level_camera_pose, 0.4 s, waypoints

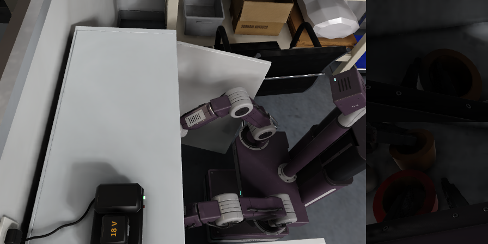R -97 1110 410, -59 64 -49, -63 1 77, 56. L -210 1109 282, -70 60 38, 48 0 88, 27. Camera 1147, 7 85 52, 100 -8 0
R476778352441564451437501577056 L448777321430560538548500588027

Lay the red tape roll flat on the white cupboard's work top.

R476777352441564451437501577016 L448777321430560538548500588000
